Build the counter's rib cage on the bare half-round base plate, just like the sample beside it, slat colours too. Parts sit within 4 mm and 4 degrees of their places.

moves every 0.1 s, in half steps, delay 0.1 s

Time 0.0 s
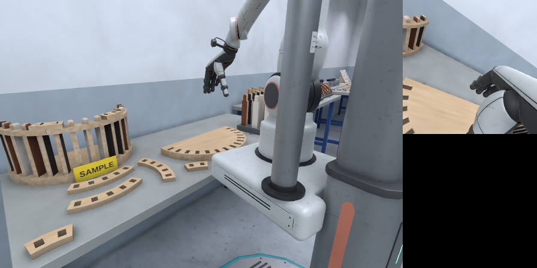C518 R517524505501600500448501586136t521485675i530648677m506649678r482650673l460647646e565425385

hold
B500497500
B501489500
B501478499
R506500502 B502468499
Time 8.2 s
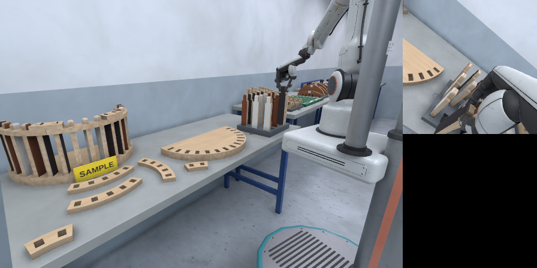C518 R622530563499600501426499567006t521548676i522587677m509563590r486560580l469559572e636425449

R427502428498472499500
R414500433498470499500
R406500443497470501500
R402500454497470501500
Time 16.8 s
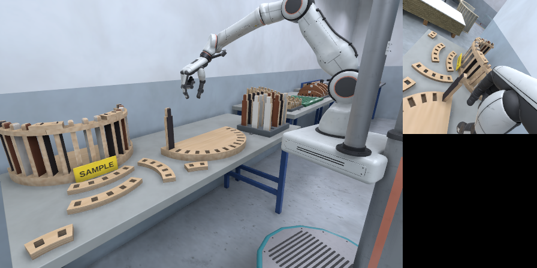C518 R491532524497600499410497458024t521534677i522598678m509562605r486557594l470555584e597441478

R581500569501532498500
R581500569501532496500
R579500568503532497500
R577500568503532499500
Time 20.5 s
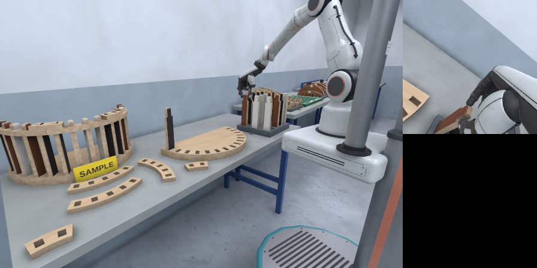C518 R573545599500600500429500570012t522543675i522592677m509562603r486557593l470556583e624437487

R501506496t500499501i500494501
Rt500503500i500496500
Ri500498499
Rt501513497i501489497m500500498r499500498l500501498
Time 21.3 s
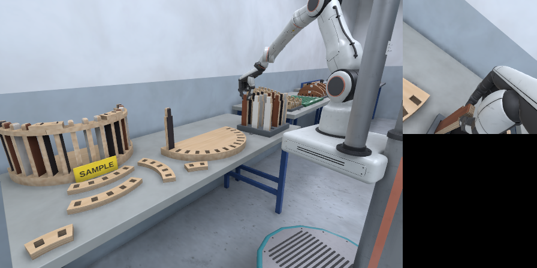C518 R573547599500600500429500570005t522547676i522586677m509561601r486557590l470556580e624437487

R501480498r500501496
R501464498m500500496r500501496l500501497
R500444496i503474490m500500496r500501496l500501497
R497432490
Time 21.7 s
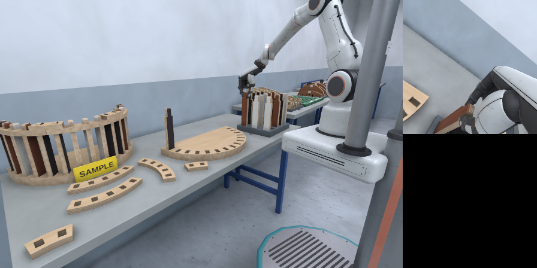C518 R573541598500600500429500571005t522547676i524586678m509562595r486558585l470557576e624437486

R487442478500506500500m500500496r500501496l500501497
R473464464500512500500
R457484445498516499500t503526491i505475491m500501497r499502498l500501498
R444496432498520499500
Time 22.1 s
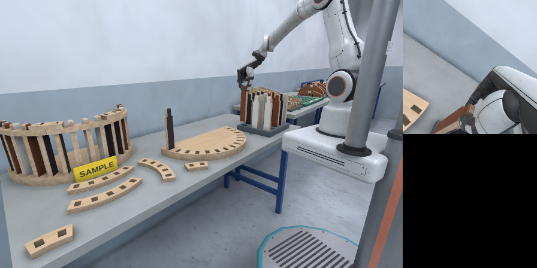C518 R568531593500600500434499575005t521547676i522586677m509562591r486559580l469559573e625433478

R441502429500522500500i504475491m500502498r499502499
R443500429500522500500
R445500430498522499500
R444500432498522499500t503524492i503476491r500501499
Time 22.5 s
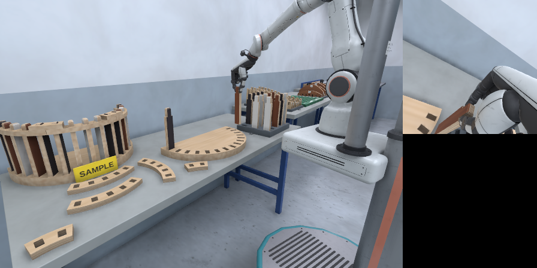C518 R555531578500600501447499585006t521547676i523586678m509564589r486560580l469559572e623429467

R442500431498524499500
R441498429498524499500
R441498429500524500500
R437500423500524500500i504477492
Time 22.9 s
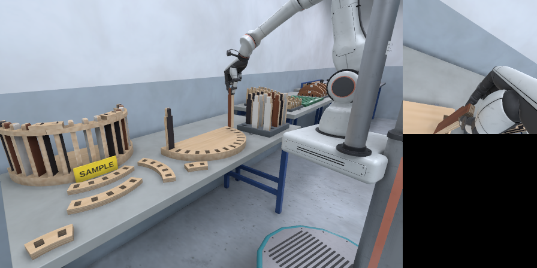C518 R541531562500600500463499593006t521547676i522586678m509564589r486561579l469559572e622427460

R436500420498526499500
R433500422498526499500
R432500421498526499500
R434502420496526499500
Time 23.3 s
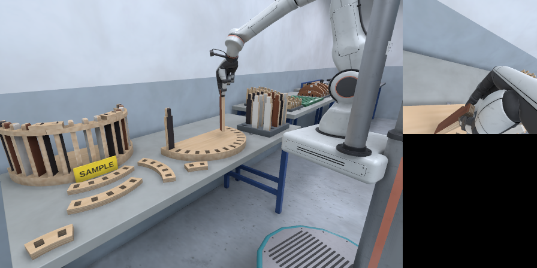C518 R526531545500600501482499598006t521547676i522586678m509564589r486561579l469559572e618428457

R434500420496526499500
R433500422498526499500
R431500421497526501500
R432502419496526500500
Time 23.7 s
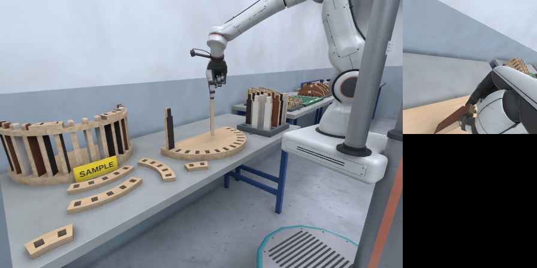C518 R511532527500600502502498600006t521547676i522586678m509564589r486561579l469559572e608430456

R432500419496526499500
R432500419496526499500
R432500419496526500500
R433502422497524501500
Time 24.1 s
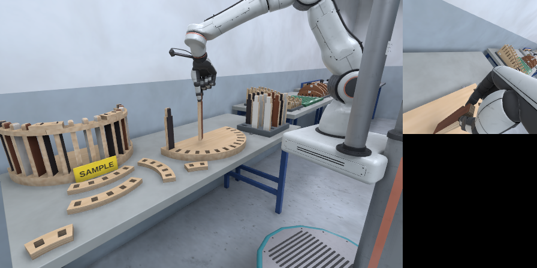C518 R495532509500600501523499597006t521547676i522586678m509564589r486561579l469559572e593436454

R433502422498524499500
R441500431496522499500
R451500443496518500500
R466500459496514500500
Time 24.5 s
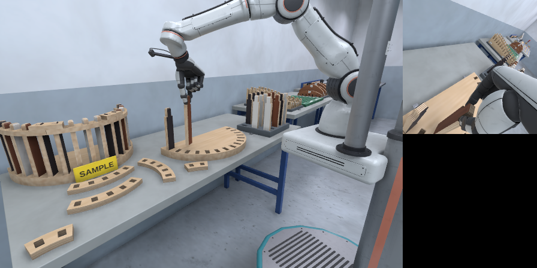C518 R481532493500600502540499592006t521547676i522586678m509564589r486561579l469559572e577447450

R478500473497508501500t503523493
R490498488497504501500
hold
R504498501
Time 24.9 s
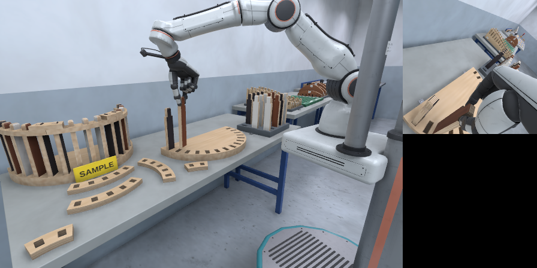C518 R477532488500600501546499589006t521547676i522586678m509564589r486561579l469559572e570454448

Rt503522493i503479493
Rt503521493
Ri503480493
R504498501t502520493
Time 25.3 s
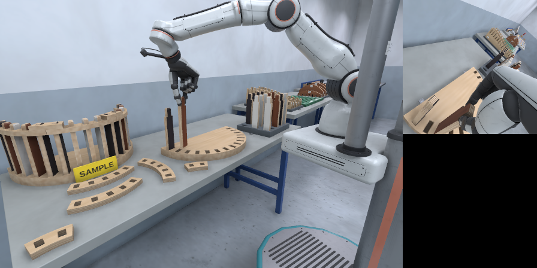C518 R477532488500600500545500589006t522547676i522587678m509564589r486561579l469559572e570454448

R506498502t502520494
hold
R504496500
hold
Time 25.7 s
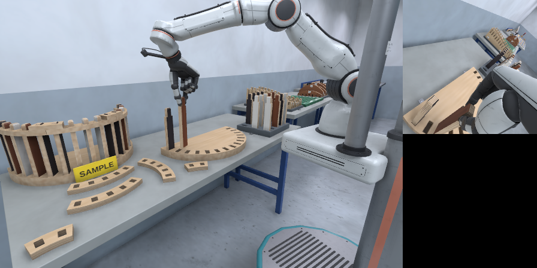C518 R477532488500600500545500589007t521547676i522587678m509564589r486561579l469559572e570453448

hold
R495500502
R485502505503500499500
R480506507
R478510509
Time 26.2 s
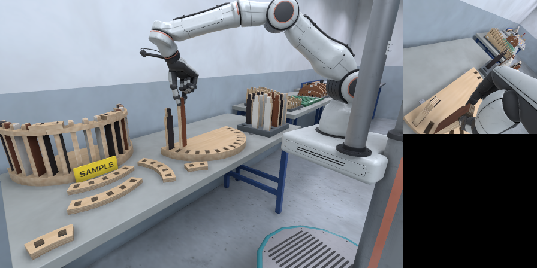C518 R475533489500600501546499589007t521547676i522587678m509564589r486561579l469559572e568456449

R478512509
R481512506502500501500
R488512504
R495510502
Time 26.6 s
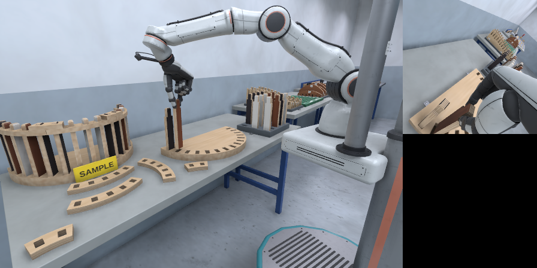C518 R470536491501600502546498589007t521547676i522587678m509564589r486561579l469559572e563462449

R499508502
R502510501
R503512499
R503512499
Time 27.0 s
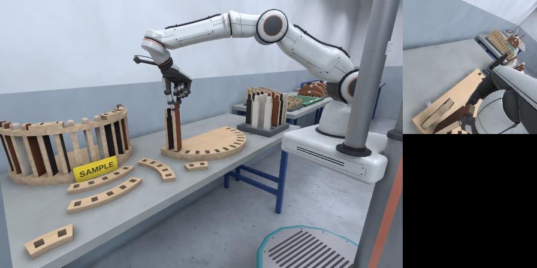C518 R469539491501600502546498589007t521547676i522587678m509564589r486561579l469559572e562464450

R503514499
R503514499
R504508500
hold
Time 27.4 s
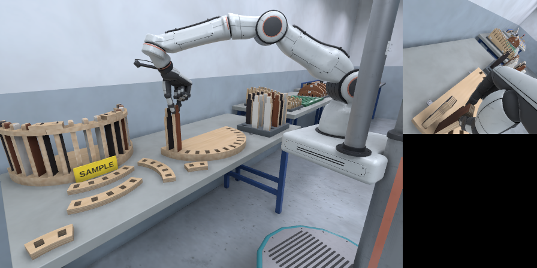C518 R469543491501600502546498589007t521547676i522587678m509564589r486561579l469559572e561465450

hold
hold
R503508499
R503516499t501515495i502485495
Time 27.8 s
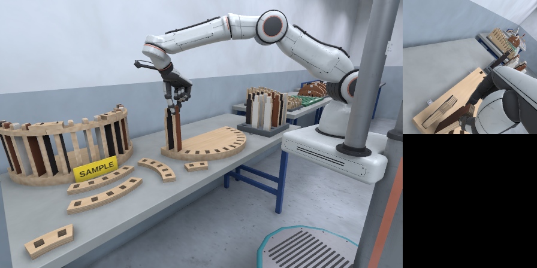C518 R469543491501600502546498589007t521547676i522587678m509564589r486561579l469559572e562465450

R503518499t501505499i501495499
R503510499t500499500i500501500
R503504499t500499500i500501500
Rt500498500i500502500
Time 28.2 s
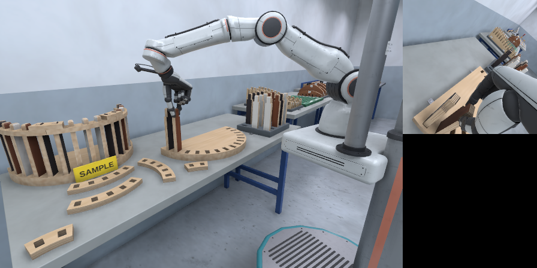C518 R469547491501600502546498589008t521546677i522588678m509564589r486561579l469559572e561465450

Rt500498500i499502500
Rt500494500i499506500m500499502r500499502l500499502
Rt500490500i499509500m500500503
Rt500492500i500507500m500498510r500497508l501497507
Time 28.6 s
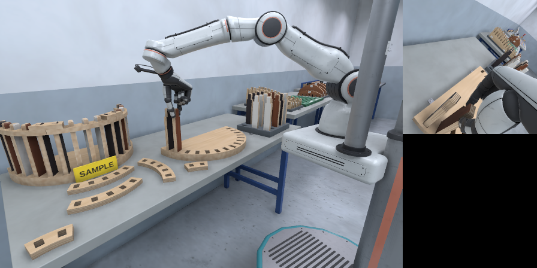C518 R469547491501600502545498589013t521543677i521591678m509564589r486561580l469559572e561466450

Rm500499506r500498506l501498505
Rm500499510l501497505
Rm500500507r500500503l501498504
Rm500500507r500500503
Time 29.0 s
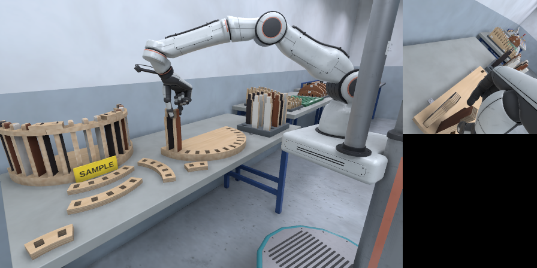C518 R469547491501600502545498589024t521535677i521598678m509562598r486558587l469556579e561465450

Rr500500503
Rr500500503l501501502
Rr500500503
R504492500r500500503l500501502
